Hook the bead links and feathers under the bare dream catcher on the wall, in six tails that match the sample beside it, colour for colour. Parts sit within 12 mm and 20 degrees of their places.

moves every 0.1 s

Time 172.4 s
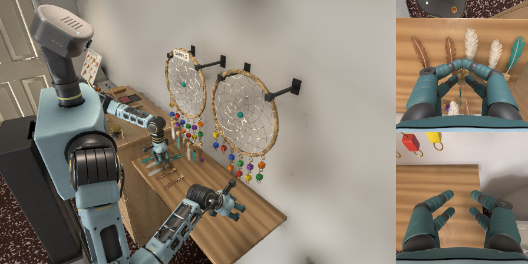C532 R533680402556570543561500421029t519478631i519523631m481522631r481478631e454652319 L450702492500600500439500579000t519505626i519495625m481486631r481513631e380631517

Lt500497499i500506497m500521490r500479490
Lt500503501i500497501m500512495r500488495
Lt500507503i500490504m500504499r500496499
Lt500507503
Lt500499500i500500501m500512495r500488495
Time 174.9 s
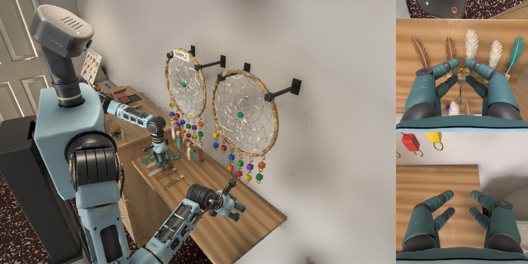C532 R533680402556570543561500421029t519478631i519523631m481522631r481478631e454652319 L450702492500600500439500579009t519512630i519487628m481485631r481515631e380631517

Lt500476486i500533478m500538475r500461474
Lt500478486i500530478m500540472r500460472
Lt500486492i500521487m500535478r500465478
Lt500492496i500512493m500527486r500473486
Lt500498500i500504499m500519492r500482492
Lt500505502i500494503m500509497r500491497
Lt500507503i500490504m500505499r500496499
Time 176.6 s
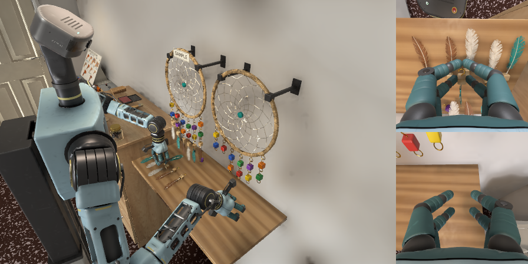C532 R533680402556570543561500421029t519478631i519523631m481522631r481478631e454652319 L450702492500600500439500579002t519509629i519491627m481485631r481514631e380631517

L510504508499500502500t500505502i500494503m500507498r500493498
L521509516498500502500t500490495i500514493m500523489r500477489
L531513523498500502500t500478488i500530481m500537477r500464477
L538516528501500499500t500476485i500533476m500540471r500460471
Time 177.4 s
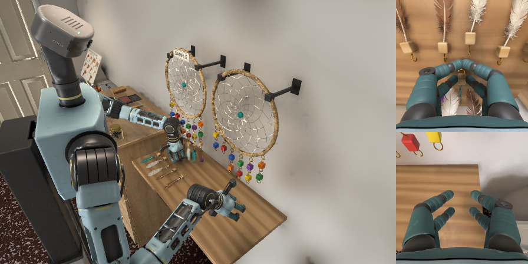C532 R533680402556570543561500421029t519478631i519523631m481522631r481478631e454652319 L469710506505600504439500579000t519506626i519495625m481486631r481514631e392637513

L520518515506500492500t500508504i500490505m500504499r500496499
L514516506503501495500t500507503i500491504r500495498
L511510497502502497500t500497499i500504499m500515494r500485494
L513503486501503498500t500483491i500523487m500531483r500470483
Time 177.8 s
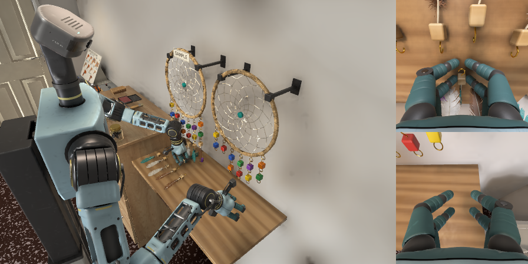C532 R533680402556570543561500421029t519478631i519523631m481522631r481478631e454652319 L475715510512599509440500580004t519510629i519490628m481485631r481514631e395639511

L518500475501504499500t500475484i500534475m500541471r500460471
L523499466500504500500t500481488i500527480m500539472r500461472
L527499462t500489494i500517489m500532481r500468481
L529499460t500495498i500509495m500524488r500476488
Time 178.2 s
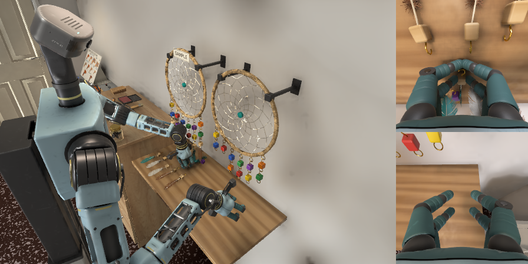C532 R533680402556570543561500421029t519478631i519523631m481522631r481478631e454652319 L483715499512599508443500582000t519505626i519495625m481486631r481513631e402642507

L529499459t500501501i500499500m500515494r500485494
L529499459t500507503i500490504m500505498r500495498
L528499459t500507503i500490504m500504498r500495498
L528498460500501499500t500505502i500494503m500507498r500493498
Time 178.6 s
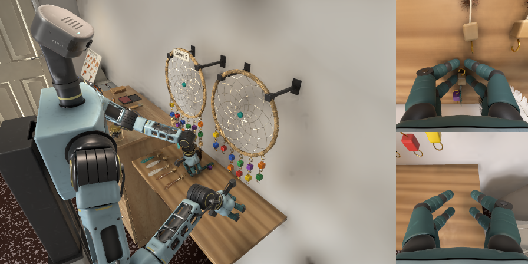C532 R533680401556570543561500421029t519478631i519523631m481522631r481478631e454652319 L493716486512599508443500582008t519512629i519488628m481484631r481515631e412644499

L527499461500503499500t500490495i500514493m500523489r500477489
L524499467500511500500t500478487i500530480m500537477r500464476
L518499475500521500500t500476486i500533477m500540472r500460472
L513498484501532501500t500486492i500521486m500536477r500464477
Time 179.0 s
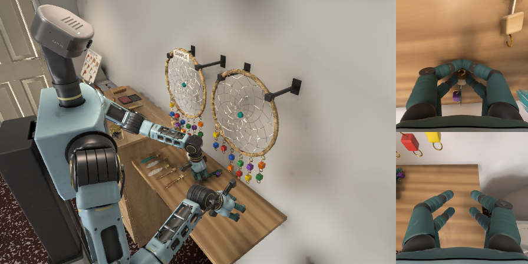C532 R533680401556570543561500421029t519478631i519523631m481522631r481478631e454652319 L501715476513599507455500589000t519505626i519495625m481486631r481513631e421645492

L509499490502540501500t500492496i500513492m500528484r500472484
L508499494503546501500t500498500i500504498m500520491r500481491
L508499495504549501500t500504502i500495502m500510496r500490496
L509498495505550500500t500508504i500490505m500504499r500496499
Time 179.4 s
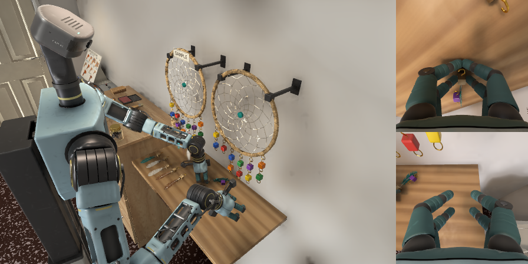C532 R533680401556570543561500421029t519478631i519523631m481522631r481478631e454652319 L505715474514599503505496600000t519508628i519493626m481485631r481514631e425642492

L509498494506551499500t500507503i500491504
L508498493506551499500t500497499i500504499m500515494r500485494
L506498492505551499500t500483491i500523487m500530483r500469483
L503499490503549500500t500475484i500535475m500541471r500459471
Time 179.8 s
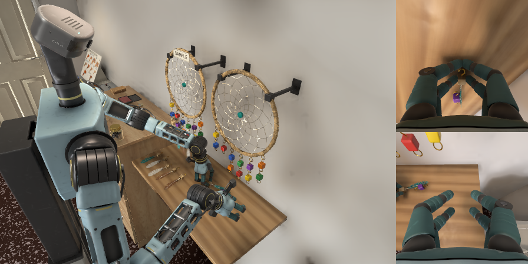C532 R533680401556570543561500421029t519478631i519523631m481522631r481478631e454652319 L508715471515599501558490581000t519506627i519495626m481486631r481514631e429639492

L500499489501546501500t500482488i500527480m500539473r500461472
L492499483498536504500t500489494i500517489m500532481r500468481
L481500478495523507500t500495498i500509495m500524488r500476488e502497500
L472500473495512507500t500501501i500499500m500515494r500485494
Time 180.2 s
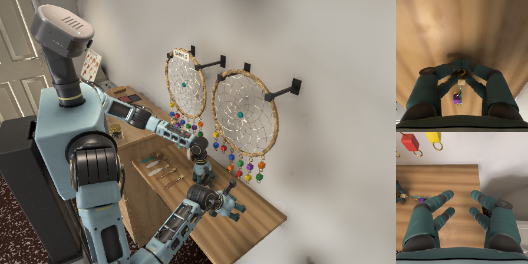C532 R533680401556570543561500421029t519478631i519523631m481522631r481478631e454652319 L505715465510599493585495553000t519506627i519495625m481486631r481513631e430637492

L466500471496504505500t500508503i500490504m500505498r500495498
L468498475498501503500i500490504m500505499r500495498
L474495481t500504502i500495503m500507498r500493498
L482486491499497501500t500489495i500515493m500523489r500477489
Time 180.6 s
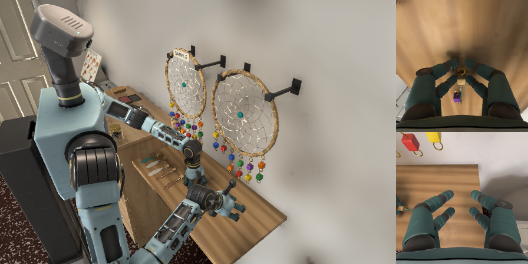C532 R533680401556570543561500421029t519478631i519523631m481522631r481478631e454652319 L496715458506599491586499551009t519512629i519487629m481484631r481515631e426639495

L489474502499492500500t500478488i500531481m500537477r500464477
L493469509499489500500t500476485i500533476m500540471r500460471
L494471510499489500500t500485492i500522485m500536477r500464477
L495480507499492500500t500491496i500514492m500528485r500472485
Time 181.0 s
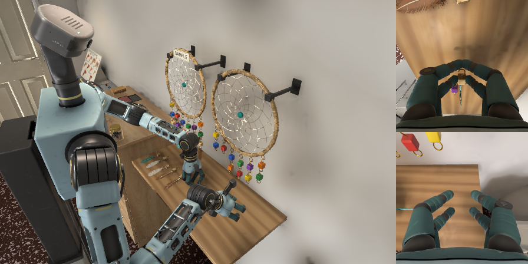C532 R533680401556570543561500421029t519478631i519523631m481522631r481478631e454652319 L493705459508599491580500560000t519505626i519495625m481486631r481513631e423637500

Lt500498499i500505497m500519491r500480491
Lt500504502i500496502m500510496r500490496
Lt500507503i500490503m500504498r500495498
Li500491503r500495498
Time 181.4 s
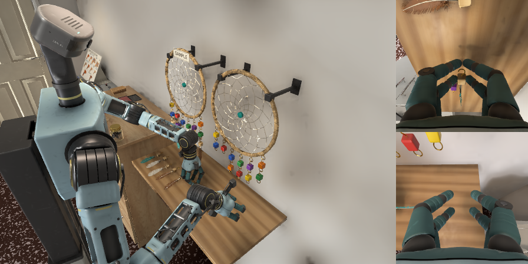C532 R533680401556570543561500421029t519478631i519523631m481522631r481478631e454652319 L493704460508599490578500562004t519510629i519490628m481484631r481514631e422637501

Lt500497499i500504499m500515494r500485494
Lt500484491i500523487m500531483r500470483
Lt500475485i500534476m500541472r500460471
Lt500482489i500526481m500539474r500462473
Lt500489494i500517489m500531482r500469481
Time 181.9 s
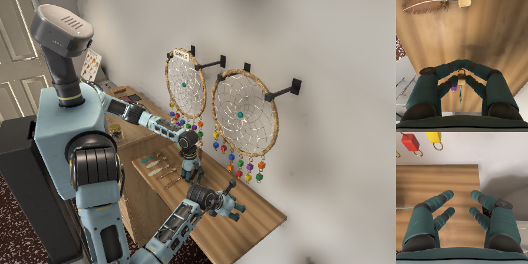C532 R533680401556570543561500421029t519478631i519523631m481522631r481478631e454652319 L493704460508599490578500562000t519506627i519495625m481486631r481514631e422637501

Lt500495498i500508496m500523489r500477489
Lt500502501i500499500m500514494r500486494
Lt500508503i500490504m500504499r500496498
Lt500507503r500495498
Lt500503502i500495503m500507498r500493498
Lt500489495i500515493m500523489r500476489
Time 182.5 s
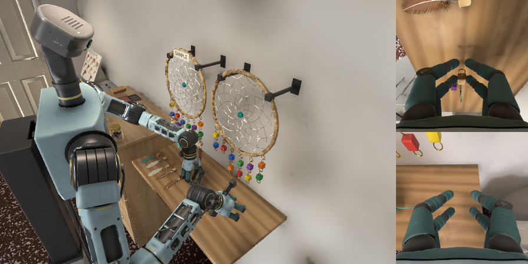C532 R533680401556570543561500421029t519478631i519523631m481522631r481478631e454652319 L493704460508599490578500562009t519512630i519487629m481485631r481515631e422637501

Lt500477487i500531480m500536477r500463477
Lt500476485i500533476m500540471r500460471
Lt500485492i500521486m500535478r500465478
Lt500492496i500513492m500527485r500473485
Lt500498500i500504498m500519492r500482492
Lt500504502i500495502m500509497r500491496
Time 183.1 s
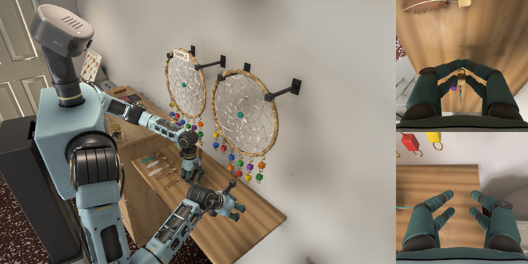C532 R533680401556570543561500421029t519478631i519523631m481522631r481478631e454652319 L493704460508599490578500562000t519506627i519494626m481485631r481514631e422637501

Lt500507503i500490504m500505499r500496499
Lr500495498
Lt500496498i500506497m500517493r500483493
Lt500483491i500525486m500532482r500468482
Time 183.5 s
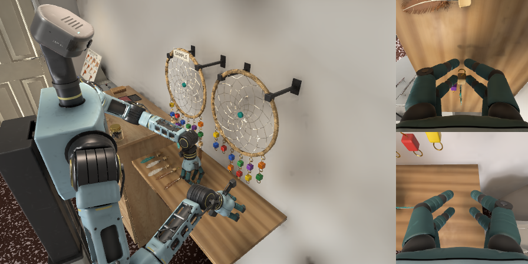C532 R533680401556570543561500421029t519478631i519523631m481522631r481478631e454652319 L493704460508599490578500562007t519511629i519488629m481485631r481514631e422637501

Lt500476484i500534475m500541471r500460471
Lt500482489i500525482m500539473r500462473
Lt500489494i500516489m500531481r500469481
Lt500495498i500508496m500523489r500477489
Lt500502501i500499501m500514494r500486494
Lt500508503i500490504m500504498r500496498
Lt500507503i500490504
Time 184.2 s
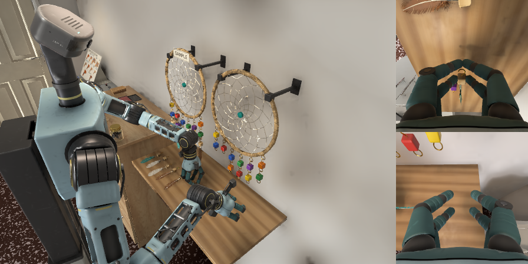C532 R533680401556570543561500421029t519478631i519523631m481522631r481478631e454652319 L493704460508599490578500562000t519508628i519493626m481485631r481514631e422637501

Lt500502501i500496502m500509497r500492497
Lt500488495i500516492m500525488r500475488
Lt500477487i500532479m500538476r500463476
Lt500477486i500532477m500540472r500460472
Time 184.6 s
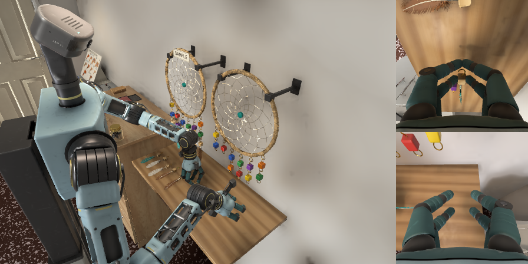C532 R533680401556570543561500421029t519478631i519523631m481522631r481478631e454652319 L493704460508599490578500562000t519506627i519494626m481485631r481514631e422637501

Lt500486492i500521486m500535478r500465478
Lt500492495i500513492m500527485r500473485
Lt500498499i500504498m500519491r500481491
Lt500504502i500495502m500509496r500491496
Lt500507503i500490504m500504498r500496498
Lr500495499
Lt500496498i500506497m500517493r500483493
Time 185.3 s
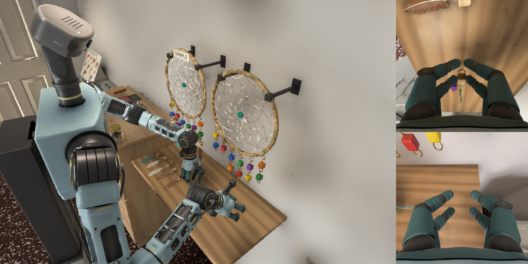C532 R533680401556570543561500421029t519478631i519523631m481522631r481478631e454652319 L493704460508599490578500562007t519512629i519488628m481484631r481515631e422637501

Lt500483491i500524486m500532483r500468483
Lt500475485i500534476m500541472r500460472
Lt500482489i500525482m500539474r500462473
Lt500489494i500516490m500531482r500469481
Lt500495498i500508496m500523489r500477489
Lt500502501i500499500m500514494r500486494
Lt500508503i500490504m500504498r500496498
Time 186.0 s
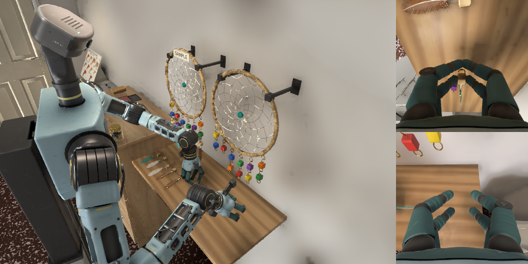C532 R533680401556570543561500421029t519478631i519523631m481522631r481478631e454652319 L493704460508599490578500562000t519506627i519495626m481485631r481514631e422637501

Lt500507503i500490504m500505499
Lt500504502i500493503r500495498
Lt500489496i500513494m500522490r500478490
Lt500478488i500530481m500536478r500465478
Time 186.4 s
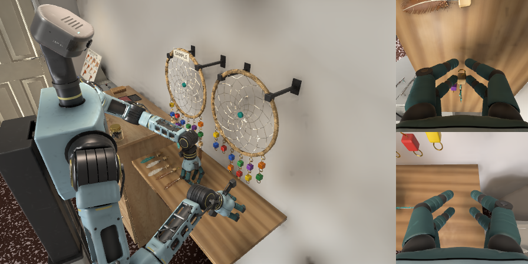C532 R533680401556570543561500421029t519478631i519523631m481522631r481478631e454652319 L493704460508599490578500562006t519510629i519488628m481485631r481514631e422637501

Lt500476485i500534476m500540472r500460472
Lt500484490i500525483m500538475r500462475
Lt500490494i500516490m500530482r500470482
Lt500496498i500508496m500522489r500478489
L498499500500498500500t500503501i500498501m500513495r500487495
L498498499500495500500t500508503i500490504m500504498r500496498
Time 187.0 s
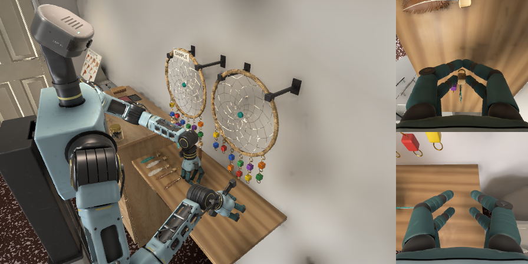C532 R533680401556570543561500421029t519478631i519523631m481522631r481478631e454652319 L493704460508599490578500563000t519507627i519494626m481485631r481514631e422637501

L496494498499487502500t500507503r500495499
L493489496498475503500t500499500i500499500m500512495r500488495
L489484494497461506500t500485493i500519490m500528486r500472486
L485480493497448507500t500475485i500533477m500540473r500461473
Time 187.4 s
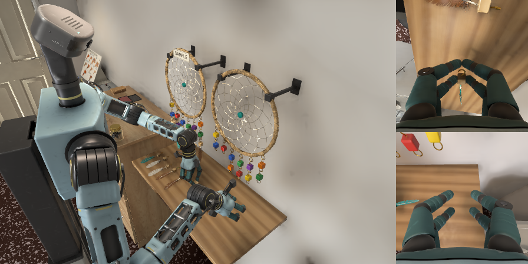C532 R533680401556570543561500421029t519478631i519523631m481522631r481478631e454652319 L490700458507599491555504583000t519505627i519494626m481485631r481514631e421638501

L481479493497441509500i500530479m500540472r500460472
L480478494497437509500t500487493i500520488m500533480r500467480
L481481496497435509500t500494497i500511494m500525487r500474487
L483484499498434509500t500500501i500502499m500517493r500483493
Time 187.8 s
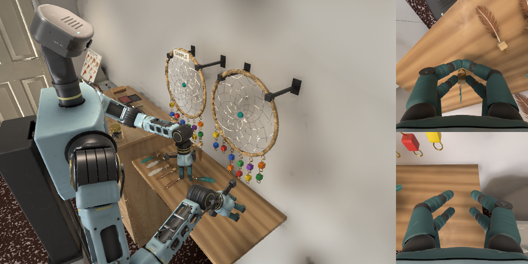C532 R533680401556570543561500421029t519478631i519523631m481522631r481478631e454652319 L484693456504599491487510599000t519505627i519495625m481486631r481514631e417641500

L486490502498434509500t500506503i500493503m500507498r500493498
L489495504498434509500t500507503i500491504m500504499r500495498
L490498506499434509500r500495498
L490500506500434509500t500493496i500510495m500520490r500480490
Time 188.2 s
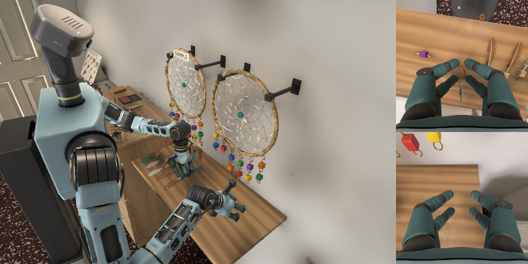C532 R533680401556570543561500421029t519478631i519523631m481522631r481478631e454652319 L481691457501600491423507563008t519512630i519487629m481485631r481515631e413646497

L490500505500434509500t500480489i500527483m500534479r500466479
L489500503501434509500t500476485i500534476m500540472r500460472
L489500501501435509500t500484491i500524484m500537476r500463476
L489500500502435509500t500490495i500515491m500530484r500470483
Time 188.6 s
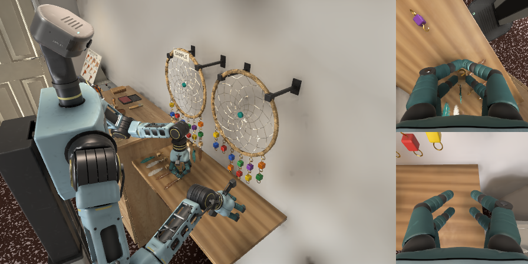C532 R533680401556570543561500421029t519478631i519523631m481522631r481478631e454652319 L478692458498600491400497494000t519505626i519495625m481486631r481513631e410651492

L490500498503435508500t500497499i500506497m500521490r500479490
L490500496503434508500t500503501i500497501m500512495r500488495
L494502496504434508500t500508503i500490504m500504499r500496499
L500506498504434509500m500505499e500511472
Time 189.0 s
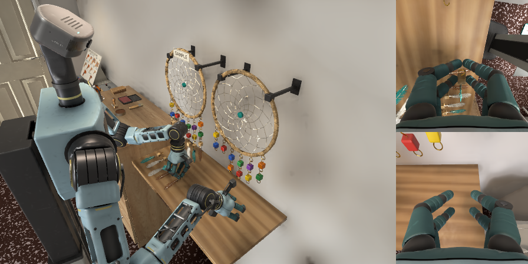C532 R533680401556570543561500421029t519478631i519523631m481522631r481478631e454652319 L475692457495599491431490428004t519510629i519490627m481485631r481515631e407656484

L509512502504434509500t500499500i500500501m500512495r500488495
L518519507505435509500t500485493i500520490m500528486r500472486
L526524511505435508500t500475486i500533477m500540473r500460473
L532528514506436508500t500479487i500530478m500540472r500460472
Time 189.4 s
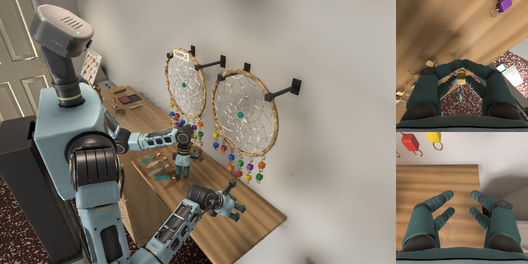C532 R533680401556570543561500421029t519478631i519523631m481522631r481478631e454652319 L481698460491599491500491400000t519505627i519495626m481486631r481513631e410657474

L532530514507440507500t500487492i500520486m500534479r500467479
L530533513506447506500t500493497i500511494m500526487r500475487
L523534510505460504500t500499500i500502499m500517493r500483493
L515533506504474502500t500506503i500493503m500507498r500493498
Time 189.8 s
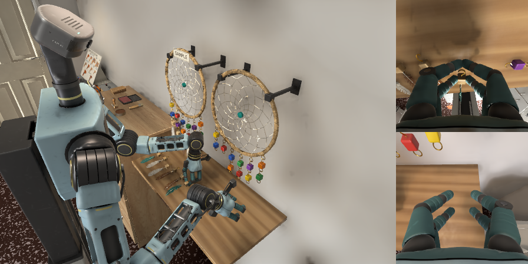C532 R534680401556570543561500421029t519478631i519523631m481522631r481478631e454652319 L491709464488599490554499416000t519506627i519494626m481485631r481514631e420655467

L508528504503486500500t500507503i500491503m500505498r500496498
L503519502i500492503m500505498r500495498
L501511502t500493497i500510495m500520491r500480491
Lt500480489i500527483m500534480r500466479
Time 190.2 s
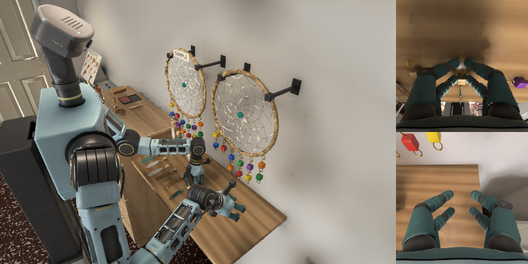C532 R533680401556570543561500421029t519478631i519523631m481522631r481478631e454652319 L492715464489599492561500421006t519511629i519488628m481485631r481514631e422654465

Lt500476485i500534476m500540472r500460471
Lt500484490i500523484m500537476r500463475
Lt500490494i500515491m500530483r500471483
Lt500497498i500506497m500521490r500479490
Lt500503501i500497501m500512495r500488495
Lt500507503i500490504m500504498r500496498
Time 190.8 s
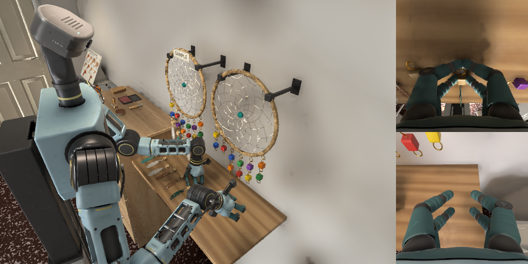C532 R533680401556570543561500421029t519478631i519523631m481522631r481478631e454652319 L492716465489599492561500421000t519508627i519494626m481485631r481514631e422654465

Lt500507503i500490504
Lt500500501i500500501m500512496r500488496
Lt500486493i500519490m500528486r500472486
Lt500475485i500534477m500540473r500461473
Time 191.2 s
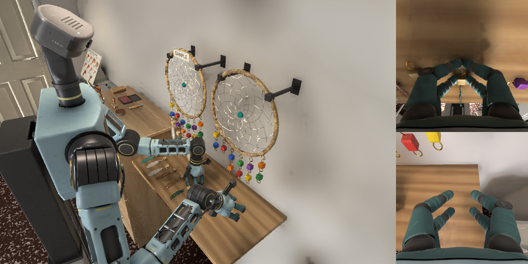C532 R533680401556570543561500421029t519478631i519523631m481522631r481478631e454652319 L492716465489599492561500421000t519506627i519495626m481486631r481514631e422654465

Lm500540472r500460472
Lt500487493i500519488m500533480r500467480
Lt500493497i500511494m500525487r500474487
Lt500499500i500502499m500517493r500483493
R498499501499499500500t500497500i500502500m500503500r500497500 Lt500502501i500498501m500513495r500487495
R497500502497498500500 Lt500508502i500492503m500507497r500493497
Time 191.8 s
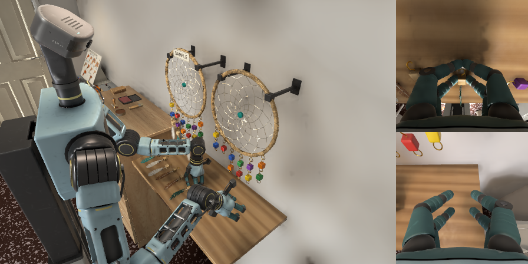C532 R533680401556570543561500421030t519477631i519523631m481523631r481477631e454652319 L492716465489599492561500421000t519507628i519494626m481485631r481514631e422654465

R495502505493495499500 Lt500516503i500484504m500498499r500503499
R490507510485488498500 Lt500518503i500481504m500493500r500508500
R485511516475480496500 Lt500512502i500486503m500492500r500508500
R480515523466472496500
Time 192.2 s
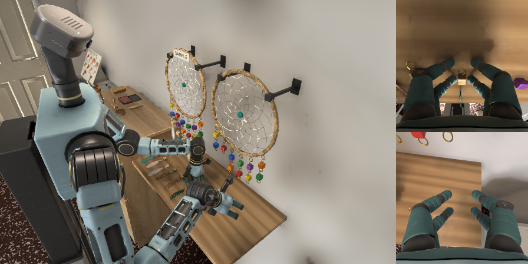C532 R532682403554574540567491426034t519475631i519525631m481525631r481475631e458652320 L492716465489599492561500421027t519523631i519480630m481482631r481518631e422654465

R477517528461465496500 L499499501t500501500i500498501m500497500
R476519532459461499500 Lt500499500r500501500
R476518534459458501500 Li500501500
R476518536460456504500 L498497501i500501500
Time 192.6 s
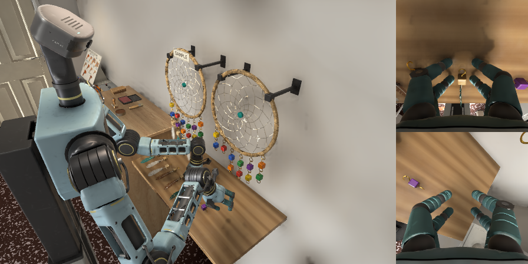C532 R523689413544587522589462474034t519475631i519525631m481525631r481475631e471651331 L493716465489599492561500421033t519524631i519475631m481477631r481523631e422654465

R476518537462454506500 L498493500t500499500
R477519539465453509500 L497485501i500501500e498500505
R478520538468455511500 L494477502500500499500
R481520533474461511500 L484471507502500497500t500499500i500501500
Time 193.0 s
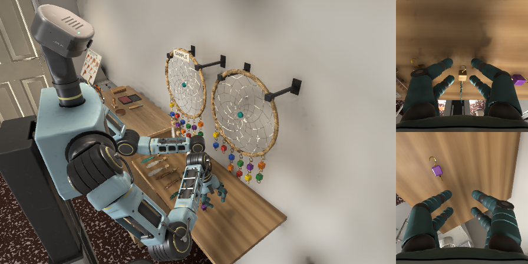C532 R516696425530595502588471537034t519475631i519525631m481525631r481475631e482650349 L492712465490599492561500421031t519523631i519476631m481477631r481523631e421654466

R485517526481470509500 L470469513505500494500i500501500
R490513517488481506500 L454470522508500490500
R493507509494490504500 L443472531510500487500
L439474539511500486500
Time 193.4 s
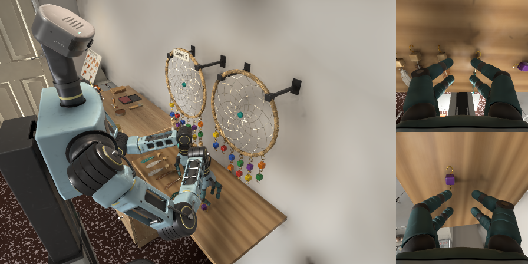C532 R512701431523597492577487563034t519475631i519525631m481525631r481475631e484648361 L483703470498600498561500421029t519523631i519477631m481477631r481523631e405660469

R498501501500498501500 L441475544512500485500e423504523
L449478545512500486500e429497523
L459481541510500488500e440492520
L472486530508500492500
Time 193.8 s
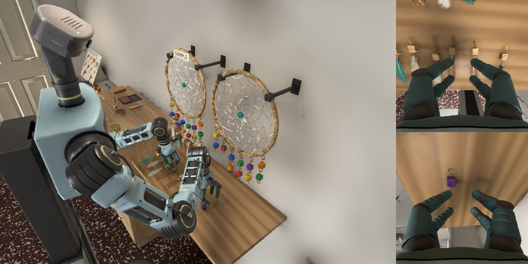C532 R511701432522597492575488565034t519475631i519525631m481525631r481475631e484648362 L463695485516598511561499421029t519523631i519477631m481477631r481523631e380660476

L484491519505500495500
L493495509
L497498503
hold
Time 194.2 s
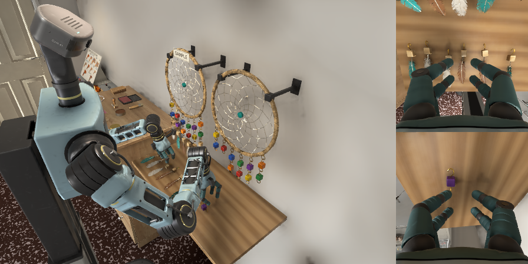C532 R512701432522597492575488565034t519475631i519525631m481525631r481475631e484648362 L460692490521597515561500421029t519523631i519477631m481477631r481523631e374659477

hold
hold
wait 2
L500500498
hold
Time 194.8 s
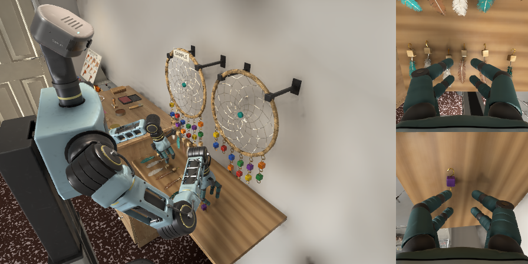C532 R512701432522597492575488565034t519475631i519525631m481525631r481475631e484648362 L459692490520597516561500421029t519523631i519477631m481477631r481523631e374659477

hold
hold
R498507497500506500500
R498515495500511500500
R498520495500511500500
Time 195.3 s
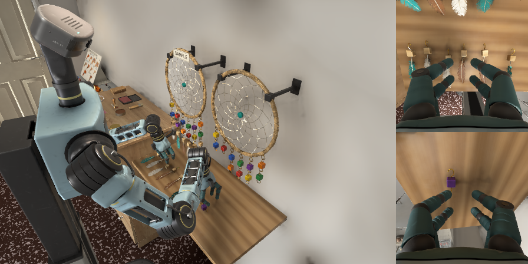C532 R511703432522597491578488561034t519475631i519525631m481525631r481475631e483648362 L460692490520597516561500421029t519523631i519477631m481477631r481523631e374659477

R499520497
R499517499
R498514499
R497510497
